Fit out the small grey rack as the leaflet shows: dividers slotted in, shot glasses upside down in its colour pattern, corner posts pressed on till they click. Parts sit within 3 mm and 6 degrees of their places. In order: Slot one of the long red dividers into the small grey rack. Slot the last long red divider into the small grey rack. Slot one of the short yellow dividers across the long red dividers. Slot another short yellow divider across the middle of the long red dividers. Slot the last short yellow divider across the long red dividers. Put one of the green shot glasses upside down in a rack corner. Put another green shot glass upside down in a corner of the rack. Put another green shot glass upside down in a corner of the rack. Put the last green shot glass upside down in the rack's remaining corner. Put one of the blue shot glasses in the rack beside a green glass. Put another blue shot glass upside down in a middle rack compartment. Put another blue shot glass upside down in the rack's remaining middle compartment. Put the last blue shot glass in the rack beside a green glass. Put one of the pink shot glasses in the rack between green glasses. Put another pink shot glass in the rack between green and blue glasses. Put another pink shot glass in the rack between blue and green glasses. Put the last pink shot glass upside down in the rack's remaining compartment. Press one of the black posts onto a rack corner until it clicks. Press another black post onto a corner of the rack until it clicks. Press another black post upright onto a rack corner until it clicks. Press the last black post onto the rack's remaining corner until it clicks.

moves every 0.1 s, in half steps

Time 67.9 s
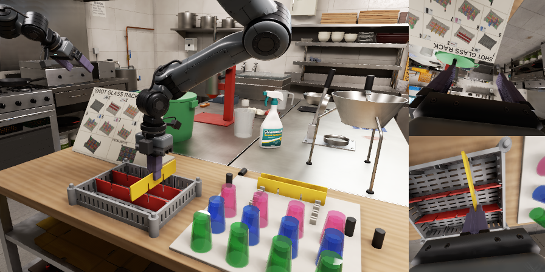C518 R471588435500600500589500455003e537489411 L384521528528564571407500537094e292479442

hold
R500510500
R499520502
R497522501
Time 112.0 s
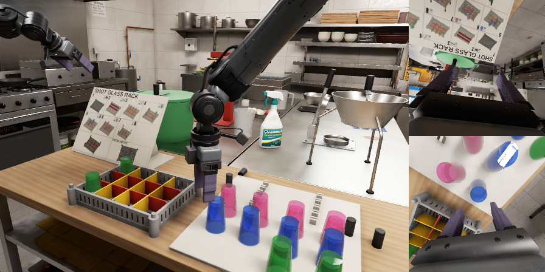C518 R508584405500600500532500405061e558461383 L384521528529564571407500537094e292479442

R575500430
R575500430
R575500430
R577500431
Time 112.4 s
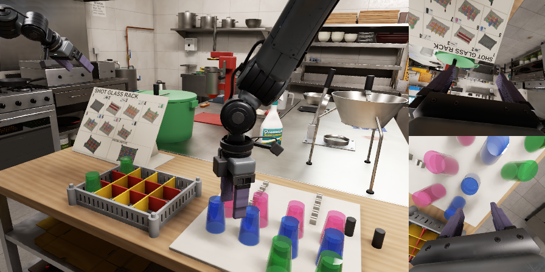C518 R525584390500600500532500405061e559450366 L384521528528564571407500537094e292479442

R577500431
R574500431
R569500435
R562500442
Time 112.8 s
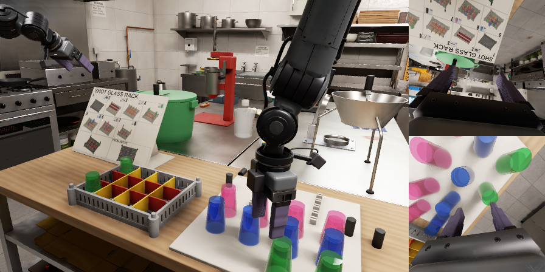C518 R540584375500600500532500405061e557443357 L384521528528564571407500537094e292479442

R544500459
R528500475
R513500487
hold
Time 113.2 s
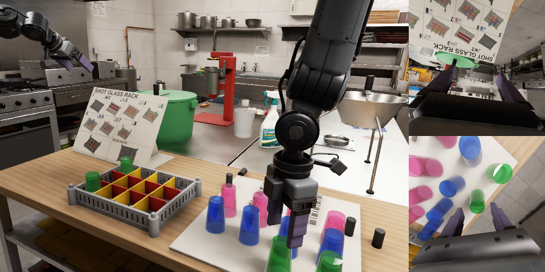C518 R546584370500600500532500405061e556441354 L384521528528564571407500537094e292479442

hold
R500500500
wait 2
R500514500
R497530501
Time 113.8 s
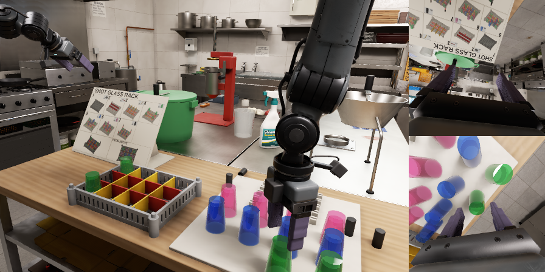C518 R546586370500600500531500405061e556441355 L384521528528564571407500537094e292479442

R494540501
R497540498
R499532497
R500522500
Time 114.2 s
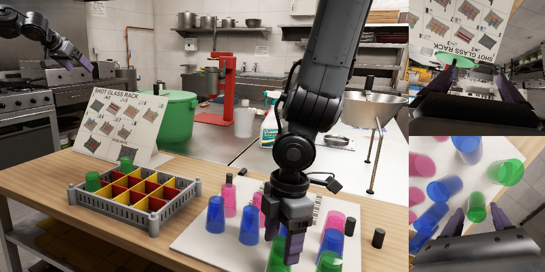C518 R545594370500600500532500405061e557449361 L384521528528564571407500537094e292479442

R502512501
hold
R500500500
R500500500500500500467
R500500500
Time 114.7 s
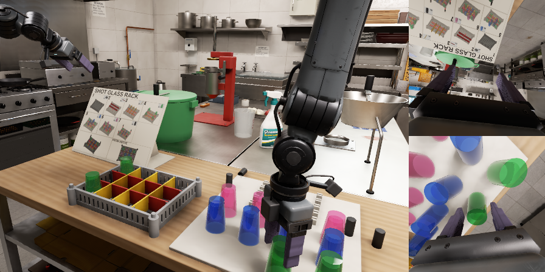C518 R545595370500600500532500405061e557450362 L384521528528564571407500537094e292479442

hold
hold
hold
hold
